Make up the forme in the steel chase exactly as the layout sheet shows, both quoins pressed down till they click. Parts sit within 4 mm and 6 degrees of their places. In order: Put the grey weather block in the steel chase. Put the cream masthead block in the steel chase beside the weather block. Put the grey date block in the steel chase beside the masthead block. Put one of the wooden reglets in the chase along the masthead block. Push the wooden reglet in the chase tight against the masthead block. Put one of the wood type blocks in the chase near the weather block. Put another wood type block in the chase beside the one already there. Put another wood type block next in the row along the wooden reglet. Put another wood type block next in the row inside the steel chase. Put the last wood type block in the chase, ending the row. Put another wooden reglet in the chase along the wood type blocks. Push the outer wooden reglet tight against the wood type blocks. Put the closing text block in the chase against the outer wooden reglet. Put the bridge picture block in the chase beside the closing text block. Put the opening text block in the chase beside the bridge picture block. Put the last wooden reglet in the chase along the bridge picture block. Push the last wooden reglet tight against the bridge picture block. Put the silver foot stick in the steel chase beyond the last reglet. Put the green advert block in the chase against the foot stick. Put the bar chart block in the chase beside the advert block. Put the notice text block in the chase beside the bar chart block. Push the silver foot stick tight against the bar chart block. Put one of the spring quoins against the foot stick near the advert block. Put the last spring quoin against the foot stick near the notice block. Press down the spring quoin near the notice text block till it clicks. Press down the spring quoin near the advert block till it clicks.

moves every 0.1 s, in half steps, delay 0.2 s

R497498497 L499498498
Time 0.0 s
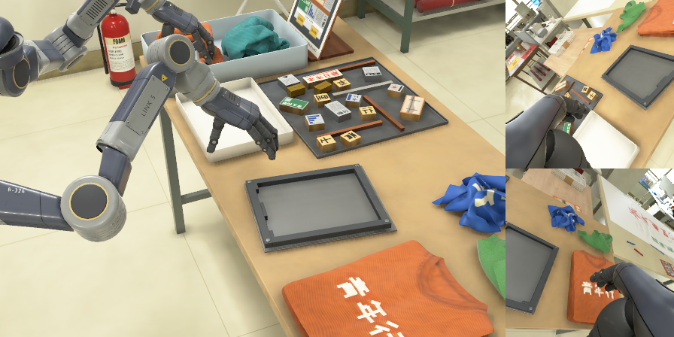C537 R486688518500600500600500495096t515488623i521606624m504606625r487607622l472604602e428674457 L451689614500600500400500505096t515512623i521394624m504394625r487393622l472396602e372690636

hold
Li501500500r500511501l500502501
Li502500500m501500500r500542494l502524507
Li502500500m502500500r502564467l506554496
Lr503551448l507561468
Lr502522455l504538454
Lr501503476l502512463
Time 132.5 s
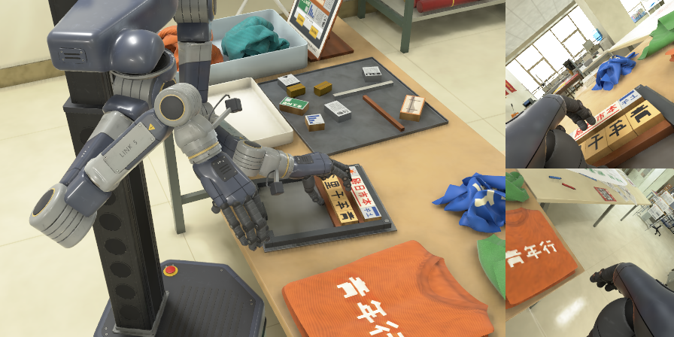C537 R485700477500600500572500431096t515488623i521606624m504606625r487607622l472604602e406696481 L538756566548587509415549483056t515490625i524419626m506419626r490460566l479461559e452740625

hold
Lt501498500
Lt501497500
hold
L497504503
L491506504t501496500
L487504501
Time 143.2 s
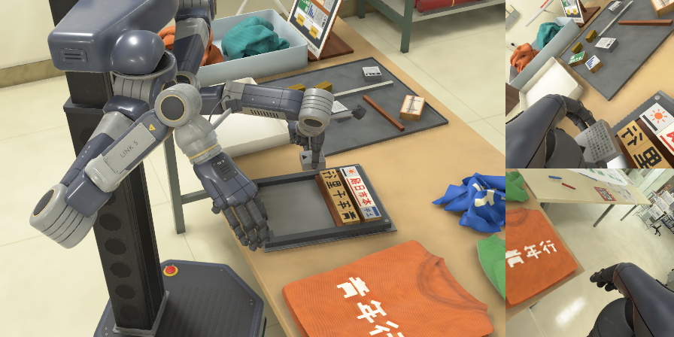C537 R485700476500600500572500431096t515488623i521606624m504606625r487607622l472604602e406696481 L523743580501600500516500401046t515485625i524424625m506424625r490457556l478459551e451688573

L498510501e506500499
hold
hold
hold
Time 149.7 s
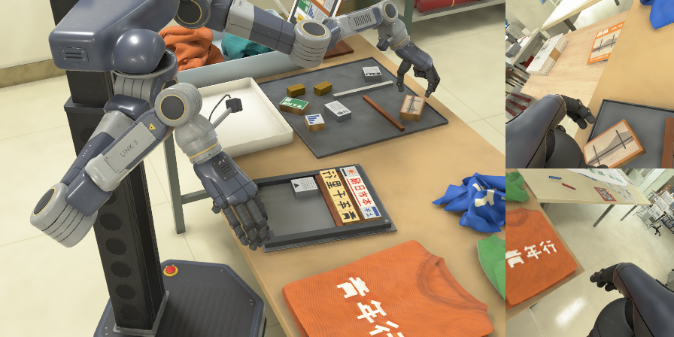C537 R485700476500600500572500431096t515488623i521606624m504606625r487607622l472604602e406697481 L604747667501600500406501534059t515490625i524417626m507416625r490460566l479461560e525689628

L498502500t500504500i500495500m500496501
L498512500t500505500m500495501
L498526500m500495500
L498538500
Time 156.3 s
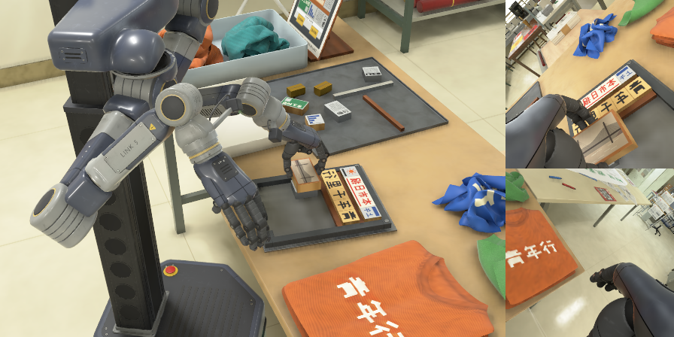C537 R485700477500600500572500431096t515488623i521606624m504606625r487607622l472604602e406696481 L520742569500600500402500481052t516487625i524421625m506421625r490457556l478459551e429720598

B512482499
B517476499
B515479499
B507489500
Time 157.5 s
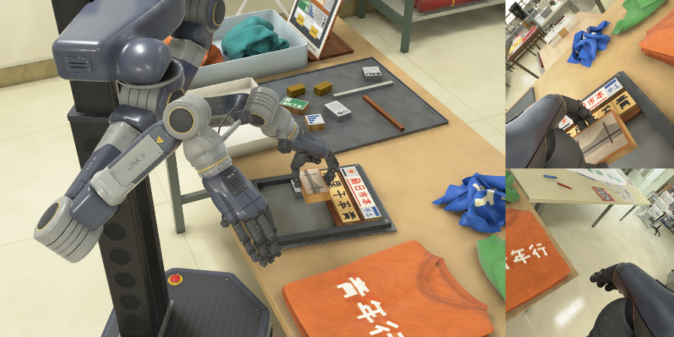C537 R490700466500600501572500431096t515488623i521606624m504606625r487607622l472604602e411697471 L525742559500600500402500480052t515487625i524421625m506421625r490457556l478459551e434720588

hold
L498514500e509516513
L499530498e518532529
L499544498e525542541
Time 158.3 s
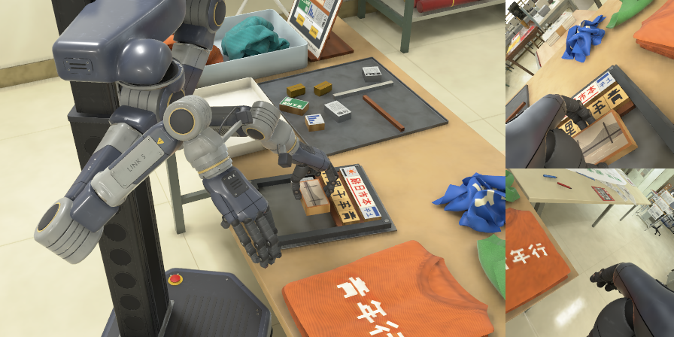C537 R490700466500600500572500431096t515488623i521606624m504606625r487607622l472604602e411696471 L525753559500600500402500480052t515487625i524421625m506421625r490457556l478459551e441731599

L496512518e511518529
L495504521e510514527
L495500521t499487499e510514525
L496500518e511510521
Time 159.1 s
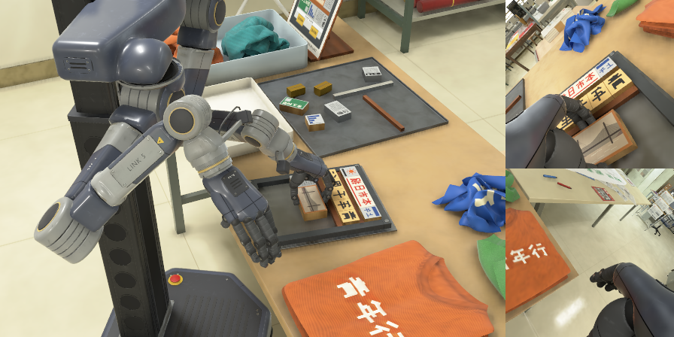C537 R490700466500600500572500431096t515488623i521606624m504606625r487607622l472604602e411697471 L524758563500600500402500480052t515487625i524421625m507421625r490457556l478459551e446737610

hold
Lt500494500i500503500m500503500
Lt499500500i500501500m500501500e505502503
L497500503t500501500i500498500m500498500
Lt500503500i500497500m500497500
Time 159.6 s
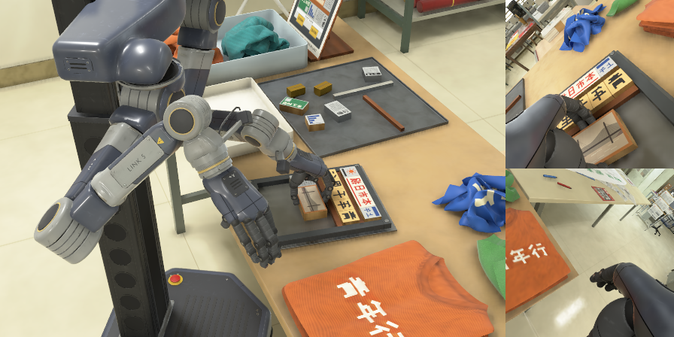C537 R490700466500600500572500431096t515488623i521606624m504606625r487607622l472604602e411696471 L524758563500600500402500480053t515488625i524420625m507420625r490457556l478459551e446737611

Lt500504500i500496500m500496500
Lt500505500i500495500m500494500r500501502l500501501
Lt500503500r500503503l501503503
Li499495500m499495500r500502506l500502505
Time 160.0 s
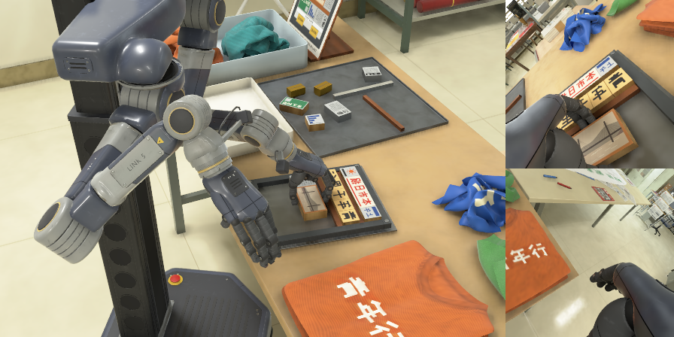C537 R490700466500600500572500431096t515488623i521606624m504606625r487607622l472604602e411696471 L523758564500600500402500480060t515492625i524418625m507416625r490457556l478459551e446737611

Li499495500r500501504
Li499494500m499496500r500500503l500500502e508502502
L501498502m500496500r500500502l501499503
L503494505i500494500r500500502e512504501
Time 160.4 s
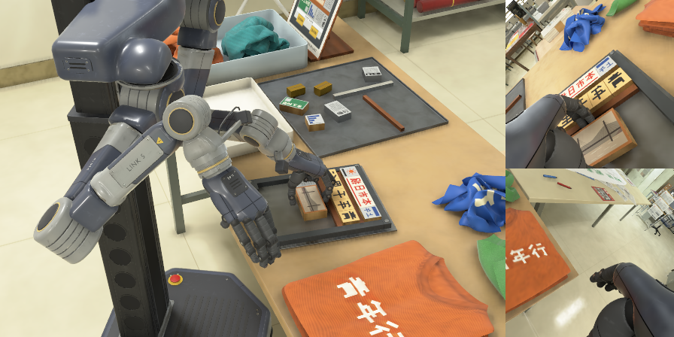C537 R490700466500600500572500431096t515488623i521606624m504606625r487607622l472604602e411696471 L523758563500600500402500480064t515493625i523416625m506414625r490459561l478461556e447737611

L503480505r500500502e515502497
L501462502i501501500r500500502l500500502e513496487
L505442515500496500500i501503500m500501500r500500502e517494479
L513430542500488500500m500502500r500500502e519492474
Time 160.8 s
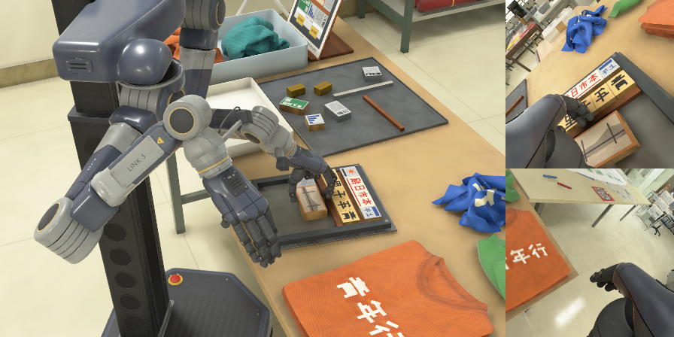C537 R490700466500600500572500431096t515488623i521606624m504606625r487607622l472604602e411696471 L524754564500600500402500480068t515494625i523411625m506411625r490460564l479460559e450738611

L522440571500482500500m500503500l500501500
L532470596500476500500
L539492610500470500500e509504506
L541498613500470500500e507502504
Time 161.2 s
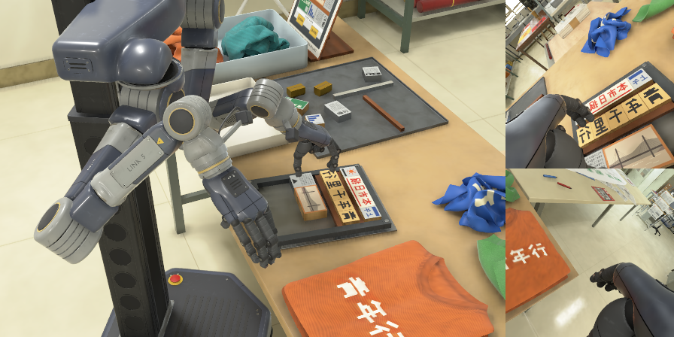C537 R490700466500600500572500431096t515488623i521606624m504606625r487607622l472604602e411696471 L529742578500600500406500467065t515494625i524413625m506413625r490460566l478461559e453737608

L539500612500470500500e516502504
L538500614500470500500e522502501
L540500615500470500500e526500494
L541500613500470498500e532494485
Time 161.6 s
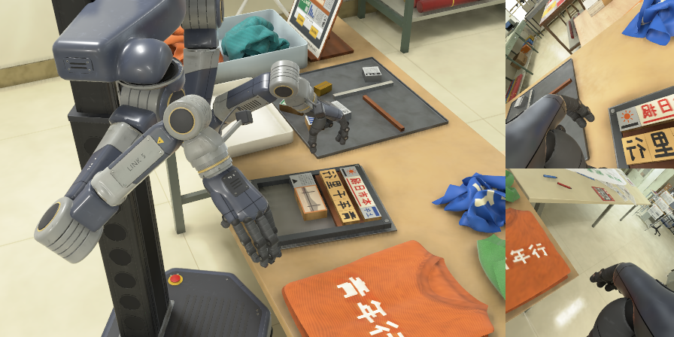C537 R490700466500600500572500431096t515488623i521606624m504606625r487607622l472604602e411697471 L538742603500600499416499446065t515494625i524413625m506414625r490460566l478461559e457738609

L539498612502470499500
L539498612502470499500
L541500613500470498500
L541500613500470500500
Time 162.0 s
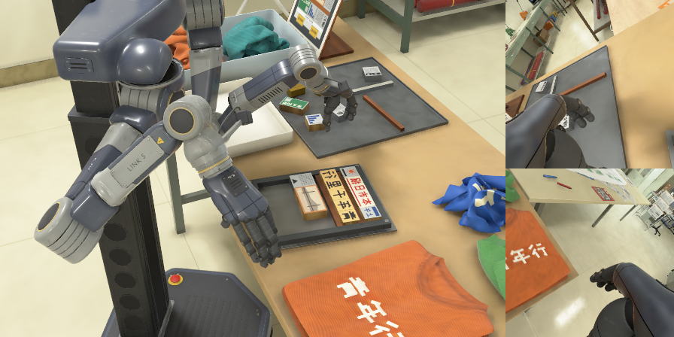C537 R490700466500600500572500431096t515488623i521606624m504606625r487607622l472604602e411697471 L547742628500600500430500428065t515494625i524413625m506414625r490460566l478461559e466736604

L541500613500470500500
L541500613502470499500
L541500613502470499500
L541498613500470498500
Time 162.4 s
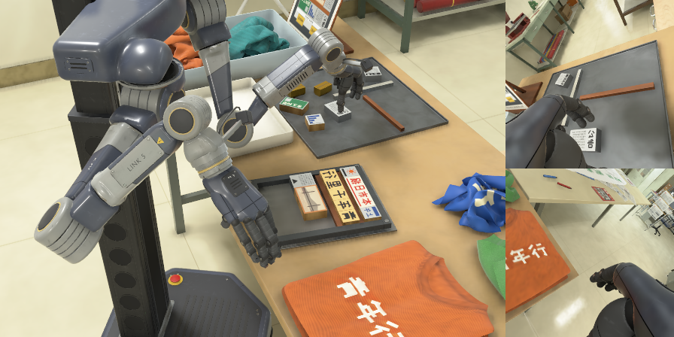C537 R490700466500600500572500431096t515488623i521606624m504606625r487607622l472604602e411697471 L557742653499600499449499414065t515494625i524413625m506414625r490460566l478461559e483730601

L541498611500472498500
L541498611502472499500
L541500613502470499500
L543500613502470499500
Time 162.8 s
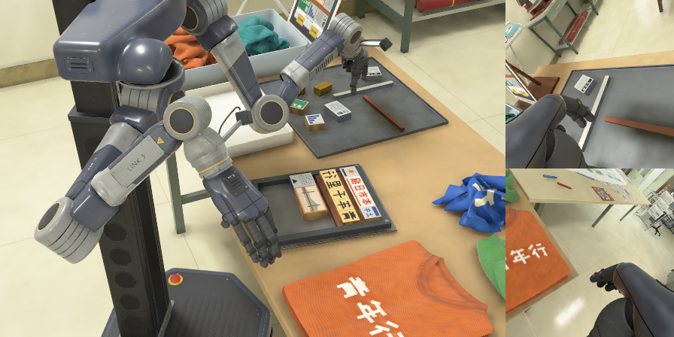C537 R490700466500600500572500431096t515488623i521606624m504606625r487607622l472604602e411697471 L566742678499600499470499405065t515494625i524413625m506414625r490460566l478461559e504722607

L543498613502470499500
L543498611503470497500
L540502606503472497500e556446583
L538508600502474499500
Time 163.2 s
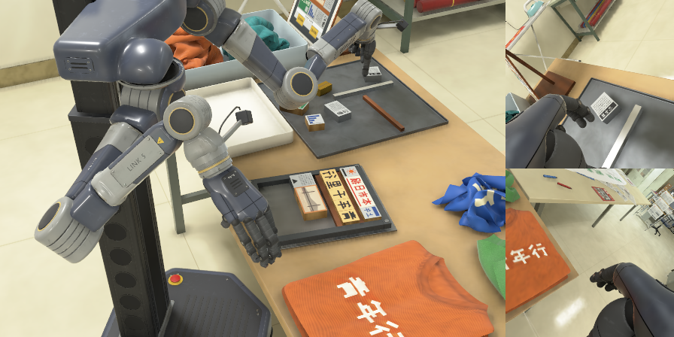C537 R490700466500600500572500431096t515488623i521606624m504606625r487607622l472604602e411697471 L575742703499600499493499400065t515494625i524413625m506414625r490460566l478461559e520712623

L528518572500480498500
L514528534
L504524507502498499500
hold
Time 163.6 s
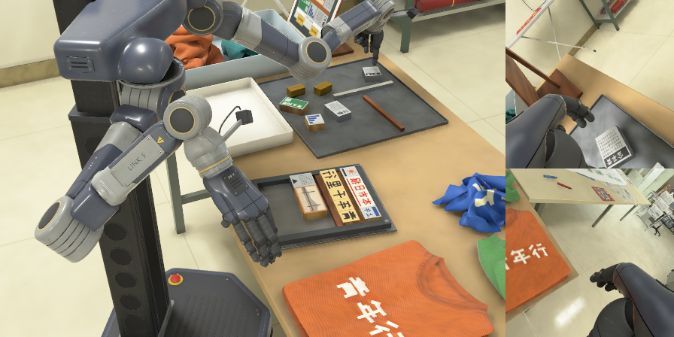C537 R490700467500600500572500431096t515488623i521606624m504606625r487607622l472604602e410697471 L581746719500600499507499400065t515493625i524413625m506414625r490460566l478461559e526704638

L500500498
hold
hold
hold
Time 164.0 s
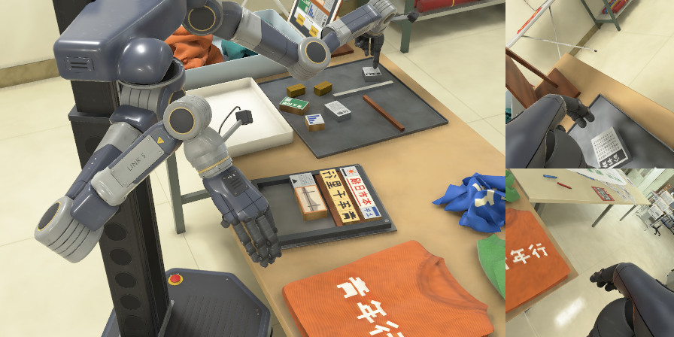C537 R490700467500600500572500431096t515488623i521606624m504606625r487607622l472604602e410697471 L581748719500600500507500400065t515493625i524413625m506414625r490460566l478461559e526705638

hold
L499500498
hold
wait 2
L498512500t500502500i500498500m500497500
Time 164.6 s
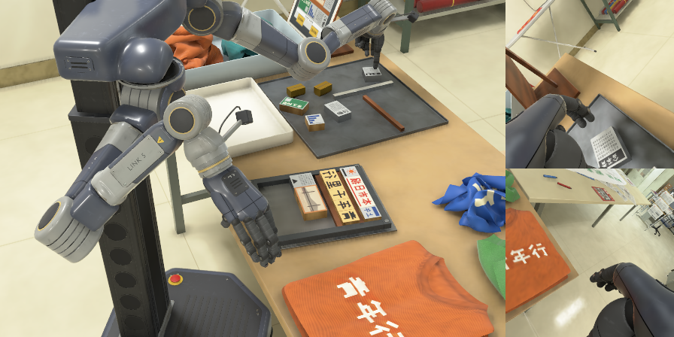C537 R490700466500600500572500431096t515488623i521606624m504606625r487607622l472604602e410697471 L581748718500600500507500400065t515493625i524413625m506414625r490460566l478461559e526705638

L498528500
L498538501
L498542501
L498536500
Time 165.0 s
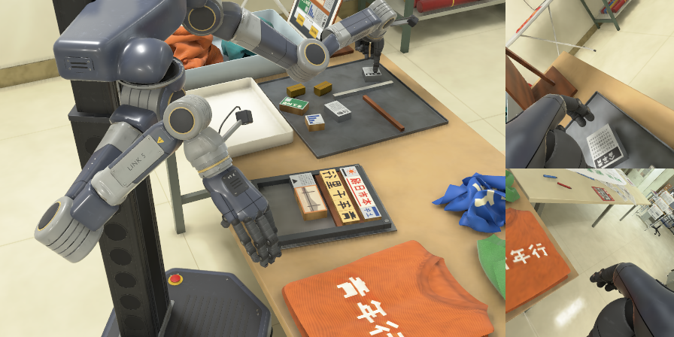C537 R490700466500600500572500431096t515488623i521606624m504606625r487607622l472604602e410697471 L581753718500600500507500400069t515495625i524412626m506411625r490460566l478461559e524707639

L498522501
L498510501
hold
L498500500
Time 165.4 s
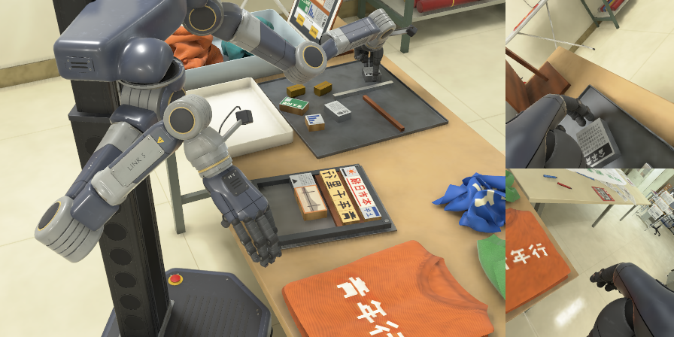C537 R490700466500600500572500431096t515488623i521606624m504606625r487607622l472604602e410697471 L581759718500600500507500400069t515495625i524411626m506411625r490460566l478461559e523708640

hold
Lt500498500i500504500m500504500
Lm500505500
Li500505500m500505500
Lt500497500i500505500m500505500
Li500505500m500505500
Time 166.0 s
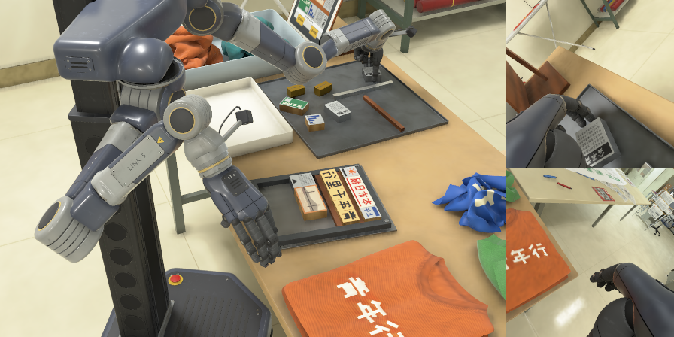C537 R490700466500600500572500431096t515488623i521606624m504606625r487607622l472604602e410697471 L581759718500600500507500400064t515494625i524415625m506415625r490460566l478461559e523709640

Li500505500m500505500
Lt500497500i499500500m500501500
Lm500499500
Lt500497500i500499500
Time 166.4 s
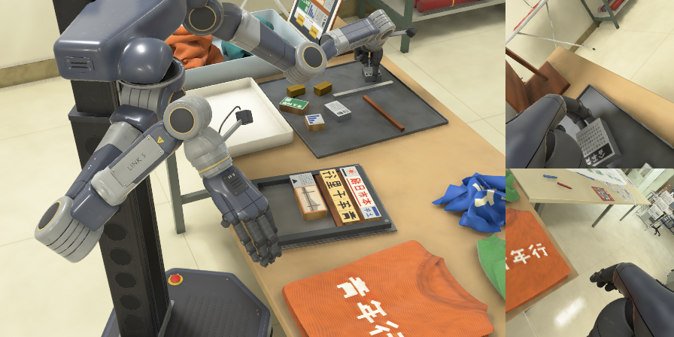C537 R490700467500600500572500431096t515488623i521606624m504606625r487607622l472604602e410697471 L581759718500600500507500400056t515490625i524419626m506420625r490460566l478461559e523709640

Lt500497500
Lt500497500
Lt500501500
Lt500496500i500502500m500502500
Lt500492499i499505499m500505499r500500497l501499498
Lt501488499i499506500m500506499
Lr500500497l501499497
Lt501488498i500507499m500506499r500500497
Lr500500497l500500498
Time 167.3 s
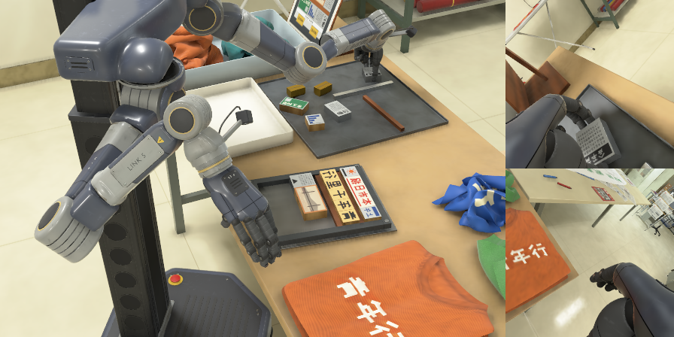C537 R490700466500600500572500431096t515488623i521606624m504606625r487607622l472604602e410697471 L581759718500600500507500400052t515487625i523420626m506420625r490460563l479460557e523709640

Lr500500497l500500498
L498494500t500488499r500500497l500500498
L498480500
L499460498500502500500i499506500r500499497l500499498
L494428484500514500500e508488467
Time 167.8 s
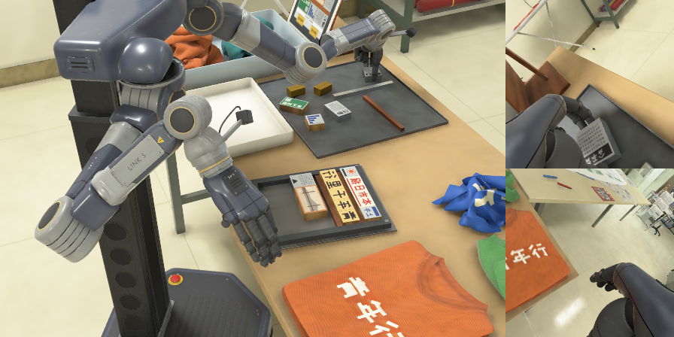C537 R490700467500600500572500431096t515488623i521606624m504606625r487607622l472604602e410697471 L581758718500600500507500400052t515487624i524421625m506421625r490460559l479460554e523708639

L486410464500528500500
L480432438500546500500t501488499r499499499l500499498
L472468419500560500500
L470488412500566500500
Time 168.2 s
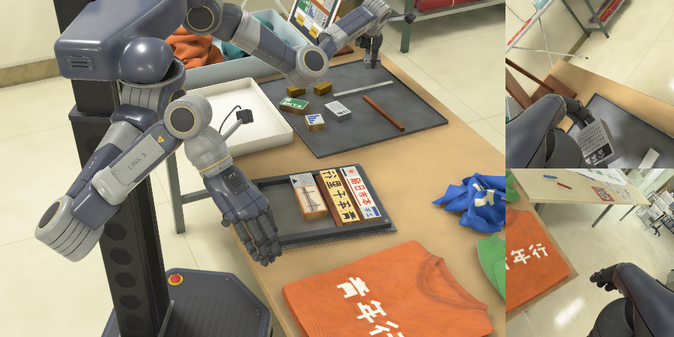C537 R490700467500600500572500431096t515488623i521606624m504606625r487607622l472604602e410697471 L579743710500600500486500401052t515487624i524421626m506420625r490459557l478459552e522709628

L470494412500568500500r500499499
L469498414500568500500
L469498414500568502500e448538467
L472498413498568501500e452532476
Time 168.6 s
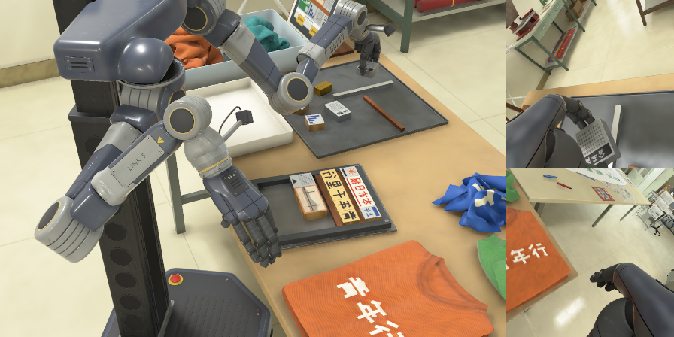C537 R490700466500600500572500431096t515488623i521606624m504606625r487607622l472604602e410697471 L573742690500600501439501421052t515487624i524421626m506420625r490458556l478458551e510720615

L472498411498568500500e452532486
L472498411498568500500e454530493
L470500412498568501500e459526498
L470500412498568501500e465522502
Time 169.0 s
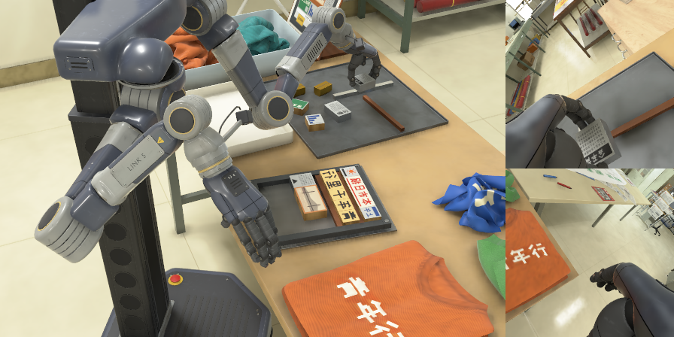C537 R490700466500600500572500431096t515488623i521606624m504606625r487607622l472604602e411697471 L567742671501600501407501462052t515487624i524421626m506420625r490457556l478458551e498728612

L472500413498568501500e468518505
L472498411498568501500e474514504
L470498411498568501500e479512503
L470500412498568501500e483510502
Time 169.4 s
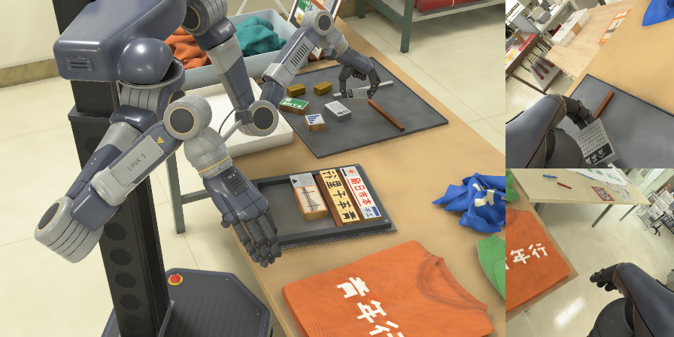C537 R490700466500600500572500431096t515488623i521606624m504606625r487607622l472604602e411697471 L560742651501600501401500514052t515487624i524421626m506420625r490457556l478458551e490732612

L470500412498568501500e487506501
L472500413498568501500e492502500
L472500411497568503500e497500497
L470500411497568503500e499498494
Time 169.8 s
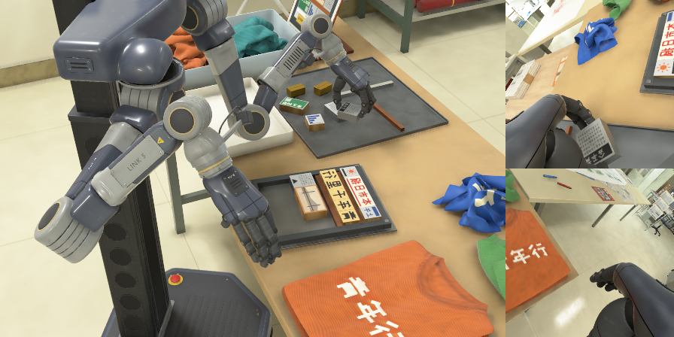C537 R490700466500600500572500431096t515488623i521606624m504606625r487607622l472604602e411697471 L554742631501600501421500562052t515487624i524421626m506420625r490457556l478458551e486734613

L471498415498566501500e497506512
L476496426498558500500e495516548
L479500442500548502500e497518563
L480500446499542504500e505512557
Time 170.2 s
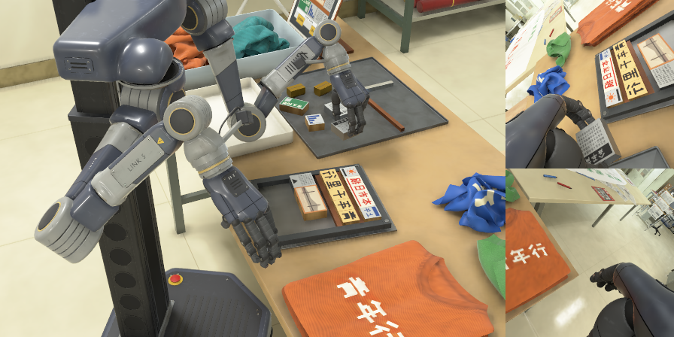C537 R490700466500600500572500431096t515488623i521606624m504606625r487607622l472604602e411697471 L548741612501600501460500592052t515487624i524421626m506420625r490457556l478458551e485736617

L478500437498548501500e515506551
L475500424498558501500e522498544
L473498417498564501500e536488531
L471498415500566502500e543482519
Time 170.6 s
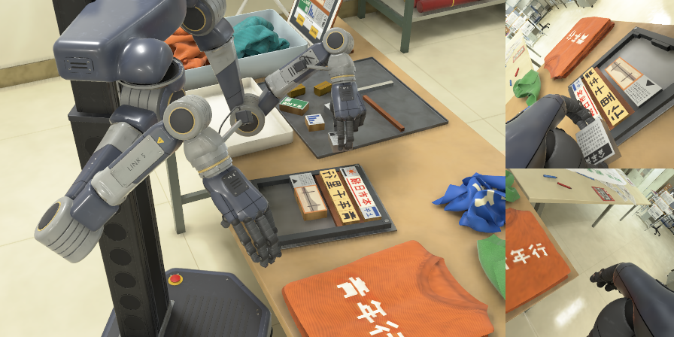C537 R490700466500600500572500431096t515488623i521606624m504606625r487607622l472604602e411697471 L543742597501600500499500600052t515487624i524421626m506420625r490457556l478458551e488737628

L469498414500566502500e549478503
L471498415498566501500e552472490
L472498413498566500500e555466476
L472496413498566500500e556458464
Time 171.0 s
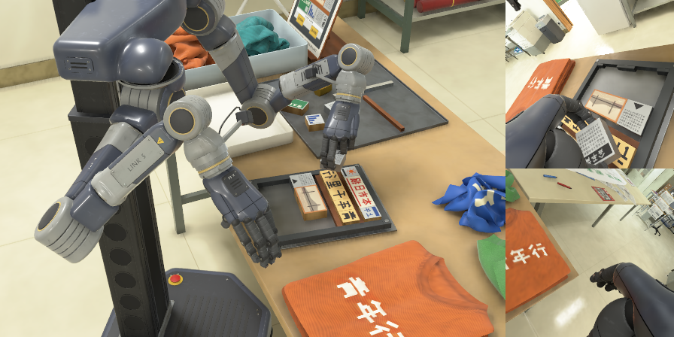C537 R490700466500600500572500431096t515488623i521606624m504606625r487607622l472604602e411697471 L537742578500600500549500587052t515487624i524421626m506420625r490457556l478458551e498732629

L472496413498568500500e559448461
L472496413498568500500e565436460
L473500417500564500500e563428453
L475504422500560500500e552420445
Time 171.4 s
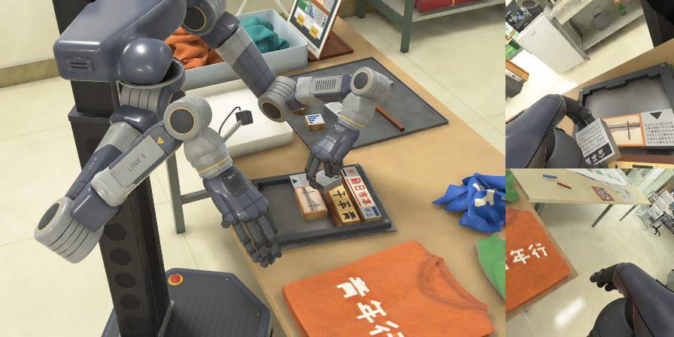C537 R490700466500600500572500431096t515488623i521606624m504606625r487607622l472604602e410697471 L530742557500600500586500551052t515487624i524421626m506420625r490457556l478458551e511721621

L482512446498542501500e530442454
L492524475498520500500e506478475
L495520495498506500500e498498491
hold
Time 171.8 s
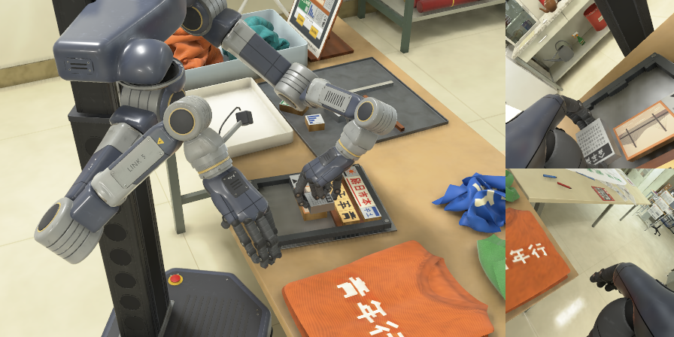C537 R490700466500600500572500431096t515488623i521606624m504606625r487607622l472604602e411697471 L527746545500600501598500520052t515487624i524421626m506420625r490457556l478458551e518709611

L500498502
hold
hold
L498504500
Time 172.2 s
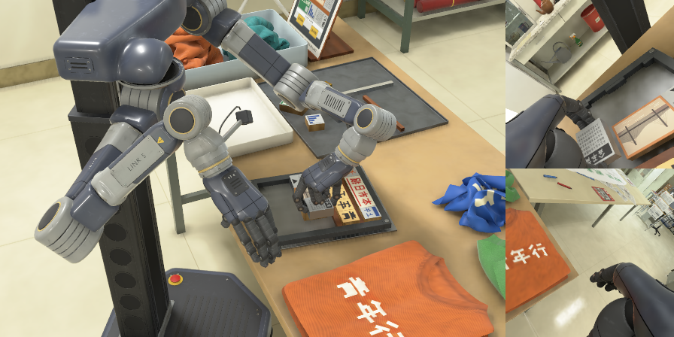C537 R490700466500600500572500431096t515488623i521606624m504606625r487607622l472604602e411697471 L527747545500600500598500520052t515487624i524421626m506420625r490457556l478458551e518710611

L499518496500502500500
L499526496
L500526498
L499518504
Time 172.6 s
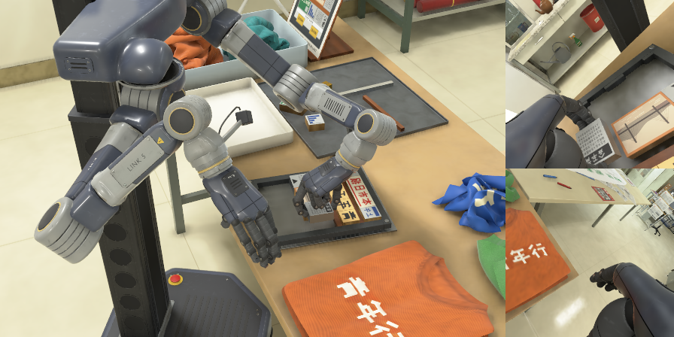C537 R490700466500600500572500431096t515488623i521606624m504606625r487607622l472604602e411697471 L527751544500600500598500519052t515487624i524421626m506420625r490457556l478458551e517710610

L496506509t499488499i500506499r500499500
L498500510
L498502508
L497508503
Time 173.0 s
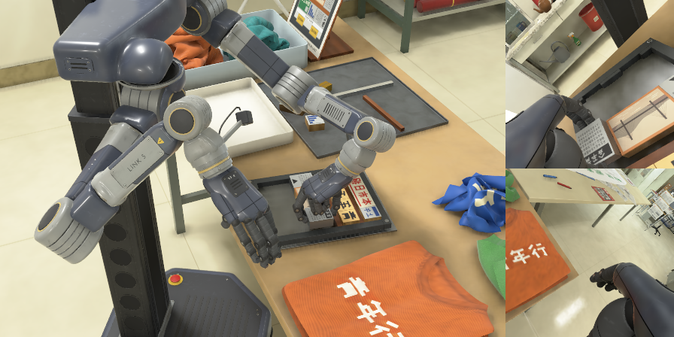C537 R490700466500600500572500431096t515488623i521606624m504606625r487607622l472604602e411697471 L527754545500600500598500519052t514487624i524421625m506420625r490457556l478458551e516711611

L498512501
L498512501t502488499
L500512502
L500508502
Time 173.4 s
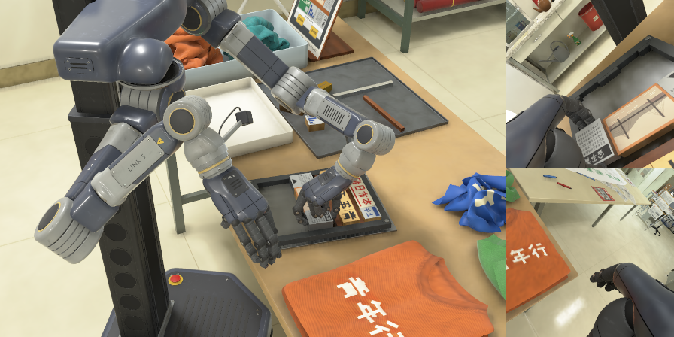C537 R490700466500600500572500431096t515488623i521606624m504606625r487607622l472604602e411697471 L527757544500600500598500519052t514487624i524421625m506420625r490457556l478458551e516712611

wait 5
L497496503
hold
hold
L499498504t501492499i500504499m500504499
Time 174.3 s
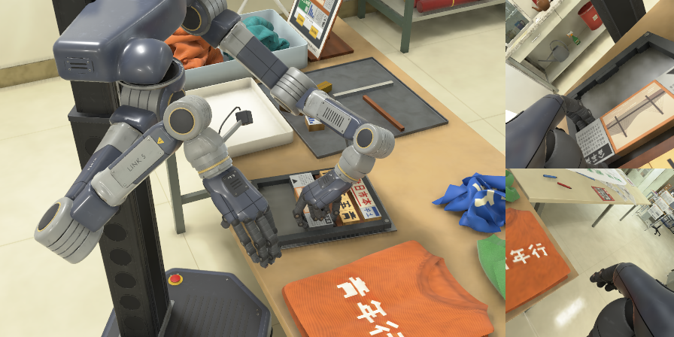C537 R490700466500600500572500431096t515488623i521606624m504606625r487607622l472604602e411697471 L527758545500600500598500519052t515487625i524421625m506420625r490457556l478458551e516712611

Lt500498500i500501500m500501500
Lt500501500i500499500m500499500
Lt500503500i500498500m500498500
Lt500504500i500497500m500497500
Lt500506500i500495500m500495500r500501501l500500501
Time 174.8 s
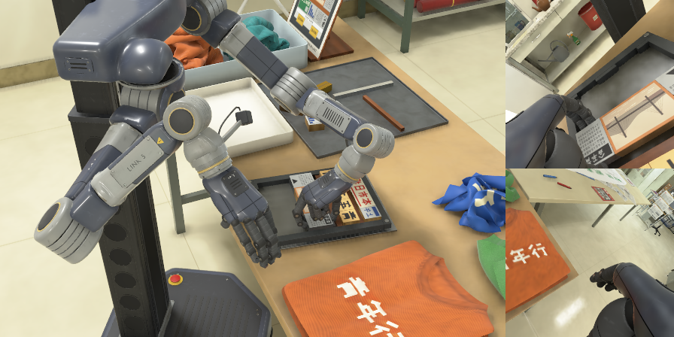C537 R490700466500600500572500431096t515488623i521606624m504606625r487607622l472604602e411697471 L527758545500600500598500519054t514488625i524419625m506419625r490457556l478458551e516712611

Lt501507500r500502503l500501504
Lt501508500r500503505l501503504
Lr500502506l500501504
Lt501509499
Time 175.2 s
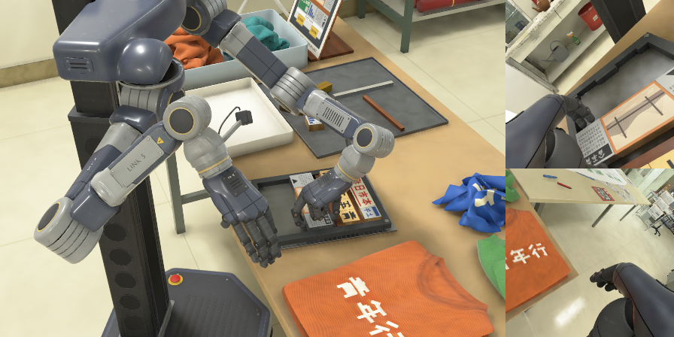C537 R490700466500600500572500431096t515488623i521606624m504606625r487607622l472604602e411697471 L526758545500600500598500519060t515489625i524414625m506414625r490459559l478460554e516712611

Ll500500502
Lt501510499r500500502
Lr500500502l501500502
L501496502t500510500r500500502
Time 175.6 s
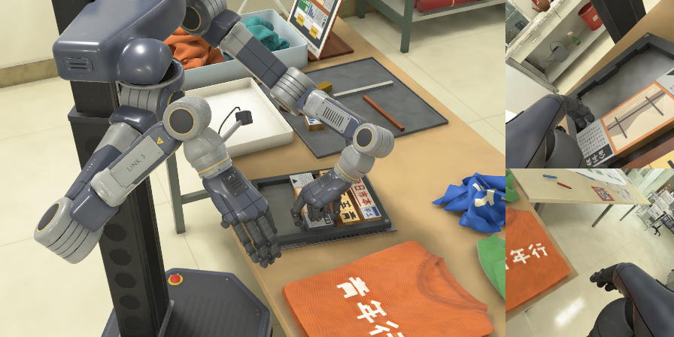C537 R490700466500600500572500431096t515488623i521606624m504606625r487607622l472604602e411697471 L526758545500600500598500519061t515490624i524414625m506414625r490460563l478460557e516712611

L501486502t500507500r500500502l500500502
L499466504t500499500
L502446511500494500500
L511432531500476500500t500496500l501500501
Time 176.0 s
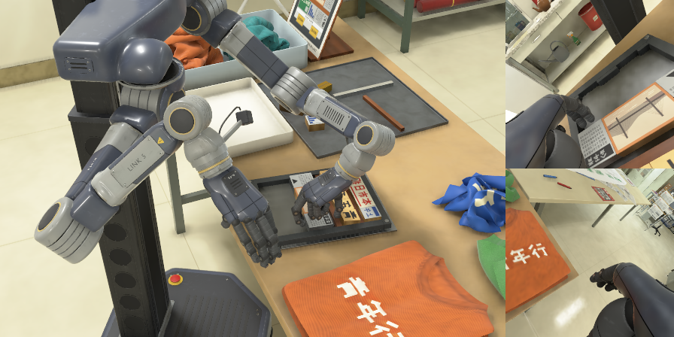C537 R490700466500600500572500431096t515488623i521606624m504606625r487607622l472604602e411697471 L527754545500600500598500519069t515497624i524414625m506414625r490460566l478460559e516711611

L522434555500458500500e514512569
L528462571500444500500e507522590
L532488580500438500500
L534498582500436500500t500499500
